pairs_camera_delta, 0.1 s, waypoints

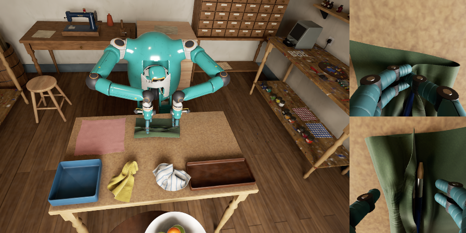R -166 58 1295, -7 72 69, -1 -69 72, 84, tips 0 -51 146, 12 50 147, -12 50 147. L 4 55 1343, -8 72 68, 14 69 -71, 0, tips 0 3 144, 12 -2 146, -12 -3 146. Base. Camera 1000, 7 -72 -69

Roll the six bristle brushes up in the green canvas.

R: position x=+4 y=+1 z=-1 rotation rx=+0.0 ry=+0.1 rz=+0.1 grip=+11 thumb thumb_x=+0 thumb_y=-5 thumb_z=+0 index index_x=+0 index_y=+6 index_z=+0 middle middle_x=+0 middle_y=+6 middle_z=+0 | L: position x=+0 y=+0 z=+0 rotation rx=+0.0 ry=+0.2 rz=+0.2 grip=+1 thumb thumb_x=+0 thumb_y=-6 thumb_z=-3 index index_x=+0 index_y=+6 index_z=-3 middle middle_x=+0 middle_y=+6 middle_z=-2 | base forward=-1 left=+0 turn_left=+0.0
